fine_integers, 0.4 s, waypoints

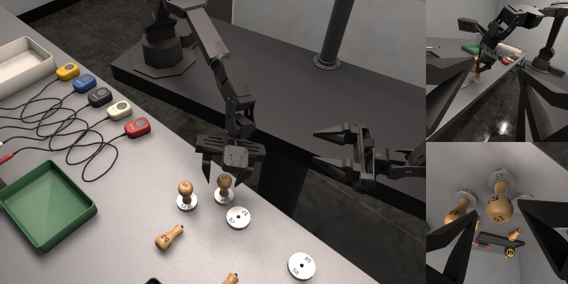R 400 -33 76, 36 2 -93, -47 87 -16, 60. L 282 128 180, 35 -94 0, -94 -35 0, 66. Camera 796 194 756, -54 -35 -76, -53 85 -1
40009,-3345,7624,-7229,26771,-1036,6015,28213,12809,18013,14629,-10177,14677,6556

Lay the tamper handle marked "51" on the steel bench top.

40042,-3662,7298,-2918,24223,-849,6015,28227,12752,18002,14593,-10188,14708,6556
